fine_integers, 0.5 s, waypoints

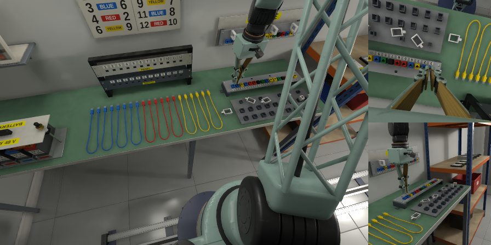R 662 -236 951, 1 2 -100, -5 100 2, 5. Base. Camera 47 195 1579, 53 -12 -84, -22 -98 0
66226,-23574,95140,-752,31258,270,517,0,0,0

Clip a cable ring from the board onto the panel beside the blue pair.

61667,-27366,96035,-4815,30137,3474,4000,1,-8,0
